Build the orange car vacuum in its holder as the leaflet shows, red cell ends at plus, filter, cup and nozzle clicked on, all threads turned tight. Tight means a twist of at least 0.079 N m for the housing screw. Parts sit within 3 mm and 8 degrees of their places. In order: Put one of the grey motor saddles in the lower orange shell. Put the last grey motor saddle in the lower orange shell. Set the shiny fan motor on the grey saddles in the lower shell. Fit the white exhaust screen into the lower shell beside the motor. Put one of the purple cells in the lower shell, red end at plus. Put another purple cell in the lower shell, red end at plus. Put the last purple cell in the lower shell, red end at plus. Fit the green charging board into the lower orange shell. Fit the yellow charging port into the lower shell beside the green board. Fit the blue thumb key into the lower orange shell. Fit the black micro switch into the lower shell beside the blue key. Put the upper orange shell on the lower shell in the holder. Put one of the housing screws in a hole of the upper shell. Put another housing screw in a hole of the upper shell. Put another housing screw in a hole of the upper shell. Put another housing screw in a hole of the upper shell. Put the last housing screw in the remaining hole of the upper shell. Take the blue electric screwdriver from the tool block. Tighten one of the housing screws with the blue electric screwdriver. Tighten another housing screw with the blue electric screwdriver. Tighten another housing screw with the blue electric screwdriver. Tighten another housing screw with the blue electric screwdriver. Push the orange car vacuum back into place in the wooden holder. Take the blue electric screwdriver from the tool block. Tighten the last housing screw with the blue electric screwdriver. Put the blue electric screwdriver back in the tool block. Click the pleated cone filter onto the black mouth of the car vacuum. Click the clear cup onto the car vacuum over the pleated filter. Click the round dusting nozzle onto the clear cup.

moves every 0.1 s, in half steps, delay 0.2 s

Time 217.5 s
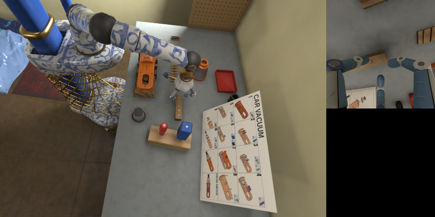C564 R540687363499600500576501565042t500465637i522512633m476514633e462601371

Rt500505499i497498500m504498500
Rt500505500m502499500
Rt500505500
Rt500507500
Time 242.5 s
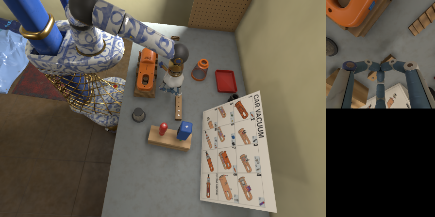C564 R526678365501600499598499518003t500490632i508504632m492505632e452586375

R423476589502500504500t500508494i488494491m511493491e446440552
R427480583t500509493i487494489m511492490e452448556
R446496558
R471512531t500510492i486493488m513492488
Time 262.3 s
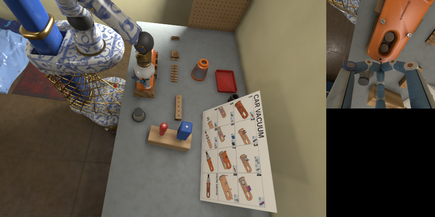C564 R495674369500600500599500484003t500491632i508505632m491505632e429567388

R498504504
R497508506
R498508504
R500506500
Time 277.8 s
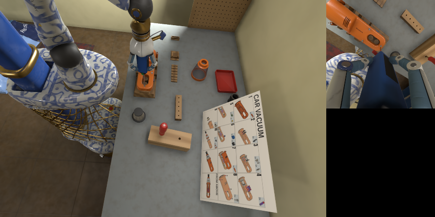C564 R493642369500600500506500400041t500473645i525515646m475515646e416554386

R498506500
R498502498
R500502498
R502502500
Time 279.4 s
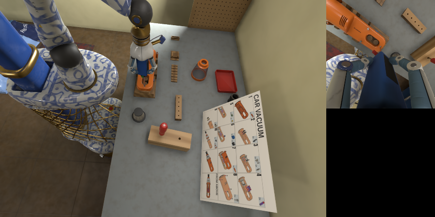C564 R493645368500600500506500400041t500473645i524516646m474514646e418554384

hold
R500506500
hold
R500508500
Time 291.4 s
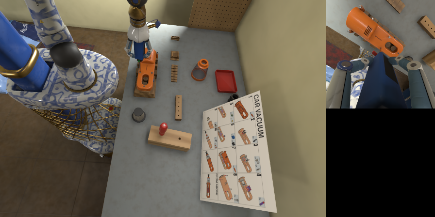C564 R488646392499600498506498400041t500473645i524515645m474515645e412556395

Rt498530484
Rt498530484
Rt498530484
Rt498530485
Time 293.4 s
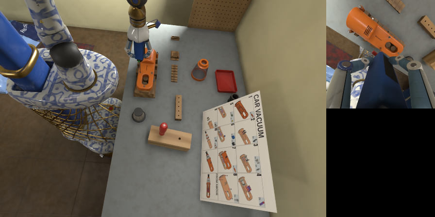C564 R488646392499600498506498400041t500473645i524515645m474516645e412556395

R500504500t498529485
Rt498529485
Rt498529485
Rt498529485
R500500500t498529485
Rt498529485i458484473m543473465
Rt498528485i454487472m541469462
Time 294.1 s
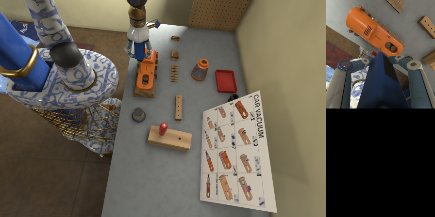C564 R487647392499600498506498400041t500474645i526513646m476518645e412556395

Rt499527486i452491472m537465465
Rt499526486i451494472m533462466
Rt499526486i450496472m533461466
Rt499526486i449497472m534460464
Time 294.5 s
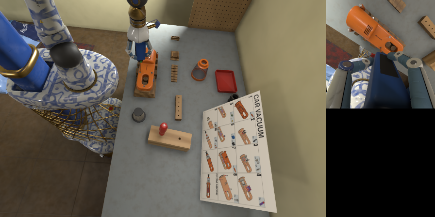C564 R487647391498600498507498400041t500476644i532507646m484525644e412556395

Rt499526486i449498471m535460461
R502498500500502498500t499525487i448497470m539465457
R502496500500500498500t499524487m539470460
R502494500500496498500t499525487m538471462
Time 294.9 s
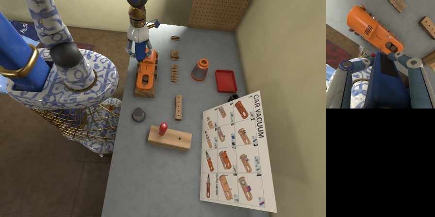C564 R487646392498600498508498400037t500476644i531508646m481514644e412556395

R502492500502490498500i448496469m537471463
R500492500502482498500
R500492500500476500500
R498492498500476500500i449493468m538474466
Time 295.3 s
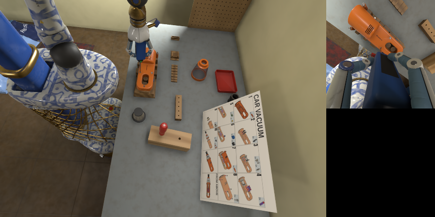C564 R488646392498600499515499401037t500476645i530509646m480512644e412556394

R498492498502474500500i451490468m541477463
R498492500502474500500t499524487i452487468m544480462
R500492498500474500500t499524487i454485468m545483464
R500494498500474500500t499524487i456483468m545486467
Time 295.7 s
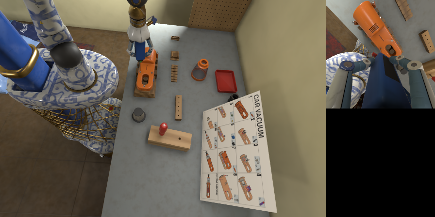C564 R488646392499600499535500406036t500477644i525516646m475504644e411555392

R498494498500474500500t499523487i458481468m545489469
R498494498502474502500t499523487i460478468m547491469
R500496498500474502500t499522488i461476468m547493470
R500498500500480500500t499521488i462474468m548495469
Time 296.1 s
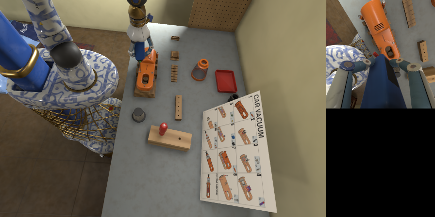C564 R488645392499600500554500416036t500478644i519521645m472501644e411555391

Rt499521489i463473468m549496470
Rt498521488m550497469
Rt498521489i462473467m550497469
Rt498521488i462473466m550497468
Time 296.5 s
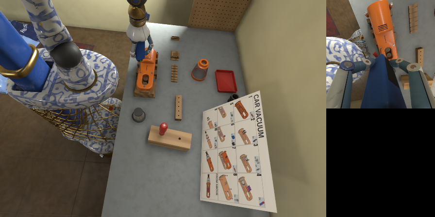C564 R487645392499600500566501425036t500478644i519520645m472502644e411555390

Rt498521489i461473466m551498468
Rt498521489i461473467
R504486500500504500500t498520490m549496468
R508470499500510500500t498520490i456477466m549493465
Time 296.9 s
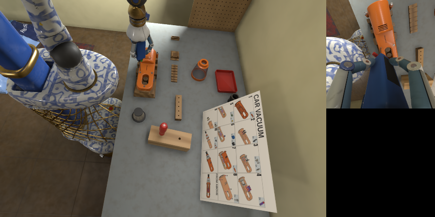C564 R487645392499600500565501424035t500478644i524517645m474506645e411555390

R522466496500528498500t498519490i452481465m547488463e509502505
R536474494500552496500t498518491m545485464
R545484493500564496500t498517491i449484465m543485466
R547486491502566496500t499517491i448485464m542486467
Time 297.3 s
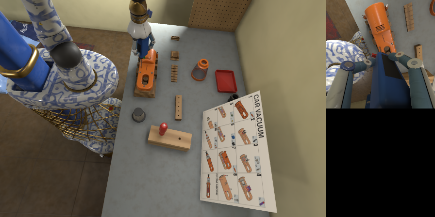C564 R490640391499600500557501418035t500480643i532510646m481514644e412555390

R537496492502554496500t499516492m542486468
R522512496500534498500t499516491i448486464
R510516501500516498500t499516492
R506508499500506498500t499516492i448486464m542486468
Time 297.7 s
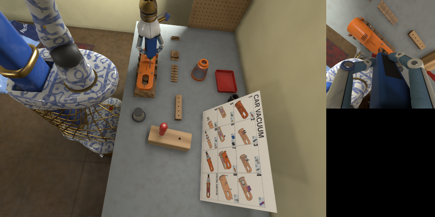C564 R499638389501600500515500401035t500480643i532510646m481514644e420554383

R502502500500502498500t499515493i447486464m542486469
Rt499515493i447487464
Rt499515493
Rt499515493i447487463m542487469
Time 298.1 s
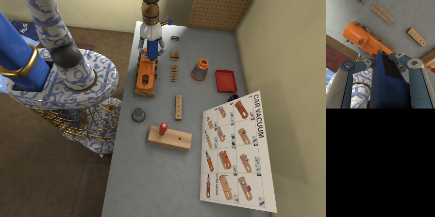C564 R501641389502600500506500400035t500479644i531511646m481513644e422554380

Rt499514493m542488470
Rt499514493
Rt499514493
R500502500t499514493
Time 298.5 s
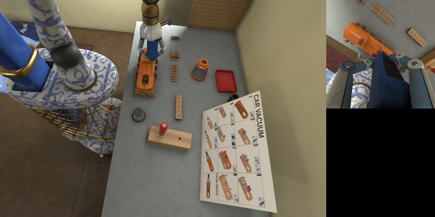C564 R501641389502600500507500400035t500479644i530513646m480512644e422554380

R502510500
R502514500
R500512500
R498508500
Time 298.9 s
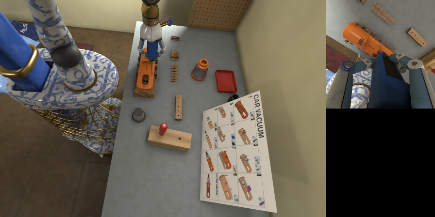C564 R501642389502600500507500400035t500479644i530513646m479512645e423554379

R496504498
R500502498
R502502500
R504502502
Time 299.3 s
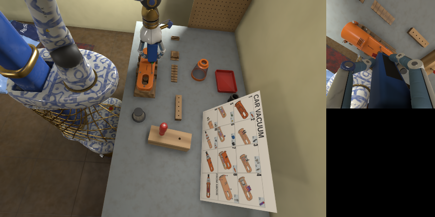C564 R501645389502600500507500400035t500479644i530513646m479512645e423554378

R502500504
hold
R498502500
hold
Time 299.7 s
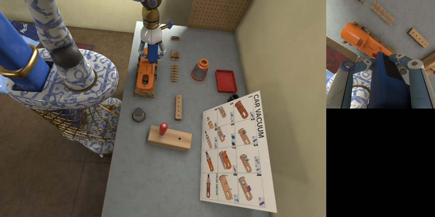C564 R501645390502600500507500400035t500479644i530513646m479512645e424554376

R498504498
R500506498
R500510500
R500512500
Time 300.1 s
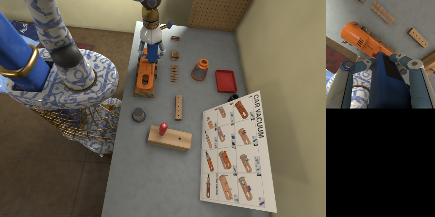C564 R501645390503600500507500400035t500479644i530513646m479512645e424554377

hold
hold
R500512500
Rm543488470
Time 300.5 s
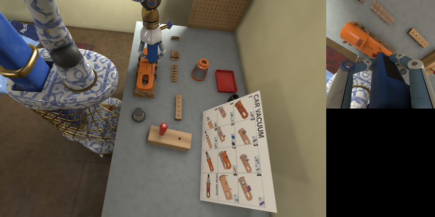C564 R501645389503600500507499400035t500480643i530513646m479512644e424554376

hold
hold
hold
Rt501513494
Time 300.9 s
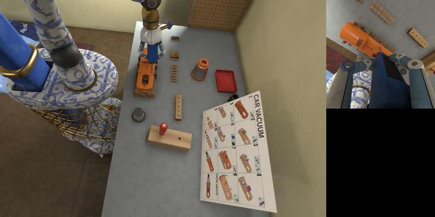C564 R501646389503600499507499400035t500480643i530513646m479512644e425554376

R498510500t501513494i448486463
R498510500t501513494
R500510500t501513494
R500510500t501513494
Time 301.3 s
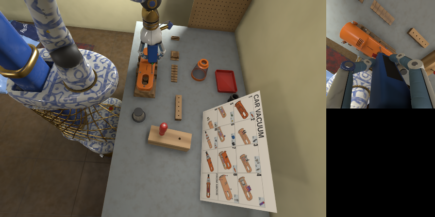C564 R501646389503600500507499400035t500480643i530514646m479512644e425554376

Rt501513494
Rt501513494i449484463
R500510500t501513494
Rt501513494m544489469
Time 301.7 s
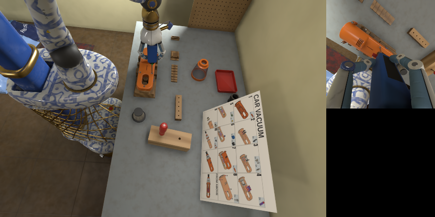C564 R501646389503600500507499400035t500480643i528515646m478511645e425554376

Rt501512494
R498510500t501512494
Rt501512494
Rt501512494
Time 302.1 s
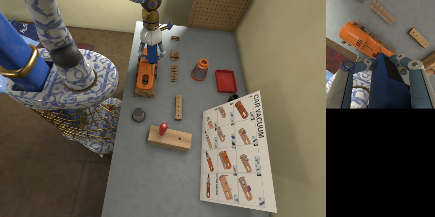C564 R501646389503600500507499400035t500480643i528515646m478511645e425554375

R500510500t501512494
R500506500t501512495
R500502500t501512495
Rt501512495
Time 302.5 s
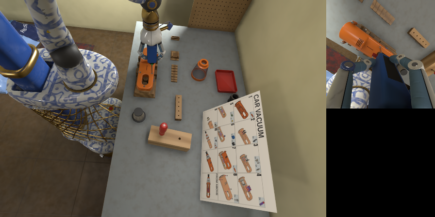C564 R501647389503600500507499400035t500480643i528515646m477511644e425554375

Rt501513494
Rt501513494
Rt501513494
Rt501513494m544489469
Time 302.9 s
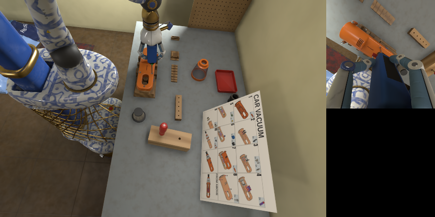C564 R501647389503600500507500400035t500479644i528515646m477511645e425554375

Rt501512494
Rt501512494
Rt501512494
Rt501512494
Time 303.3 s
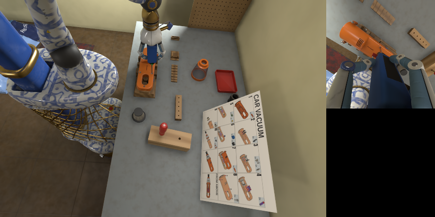C564 R501647389503600500507500400035t500479644i528515646m477511645e425554375

Rt501512494
Rt501512494
R500504500t501512494
R500506500t501512494i450484462
Rt501512495
R500502500t501512495m544488469
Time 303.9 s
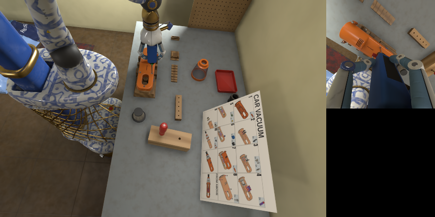C564 R501647389503600500507500400035t500480644i528515646m477511644e425554375

R500500498t502512495
Rt502513495m543486469
Rt502513494i446492463m540481469
Rt502513494m539474467
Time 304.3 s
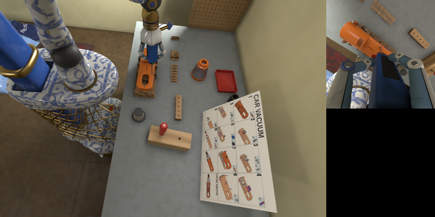C564 R501647390503600500508500400036t500479644i531508645m480516645e425554376

Rt502514493m536470466
Rt502514493i445499465
R504500498t502515493m535470467
R504498498t502515492i444500465m535469466
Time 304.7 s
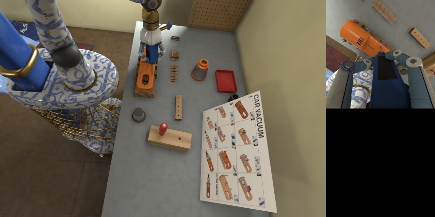C564 R501647390501600499509499400037t500479644i532502643m484522644e425554375

R504496498502502498500t502516492
R504494498502498496500t502516492m535468467
R502492498502492496500t502517491i444501465m534469466
R500490500500484496500t502518491i444501466m535469467
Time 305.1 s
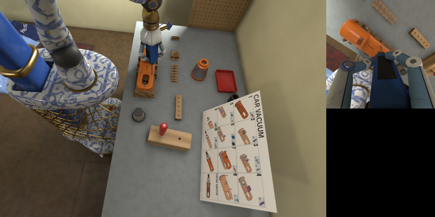C564 R501647389501600500511500401037t500478644i531502644m484520644e425554375

R502490498500476496500t502519491m535470467
R500492496500470496500t502520490i444500463
R500494496500468496500t502521489m537473467
R500494498500466496500t502521489i446498464m538475469
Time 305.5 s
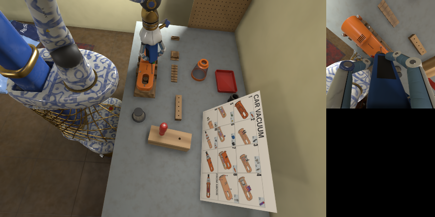C564 R501646389503600500527500404036t500476645i529503644m479515645e424554377

R500494496500466496500t502521489i448497464m540477468
R498494496500468498500t502521489
R498494496500468498500t502520490i452492465m545481467
R500494496500468498500t502520490i453490464m547483467
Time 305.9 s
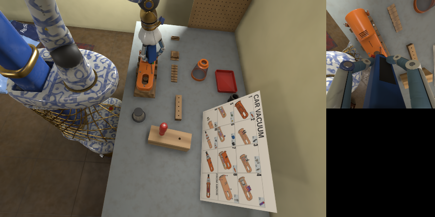C564 R501646389505600501552499415036t500477644i522511644m471509646e422554380

R498494498500468498500t502519491i454487463m549485467
R498496496500470498500t502518491i456484464m550487467
R498498498500482500500t502516492i457482463m551489467
Rt502516492i457481463m551489466
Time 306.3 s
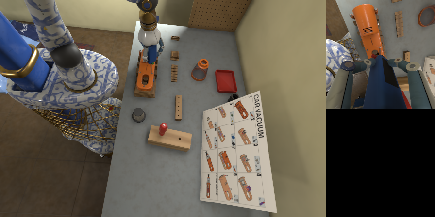C564 R501645389506600503572497430035t500479644i518517644m469506645e420554381

Rt501516492m552490466
Rt501515492i458481464m552491466
Rt501515493i458481465m553491466
Rt501515493i458481466m553492466
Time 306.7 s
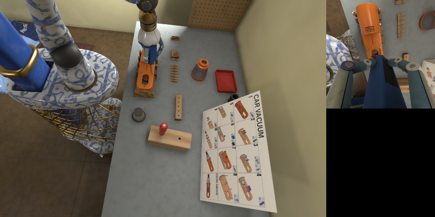C564 R500645388506600503575498434035t500479644i519517644m469506645e420554381

R500494502t501515493i458481466m553492465
R501482506498504500500t501514493m553492465
R504470518498510502500t501515493
R511474545496524504500t501515493
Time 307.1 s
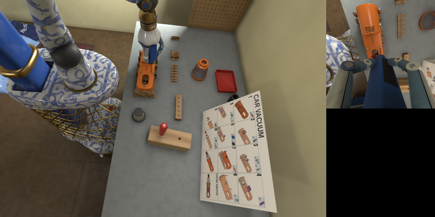C564 R500644389506600503575498434035t500479644i520515645m470508646e420554381

R518482568495538507500t501515493i458482467
R521486582493546507500
R524488584493548507500t501515492i458482466
R524492586492548505500t501515492
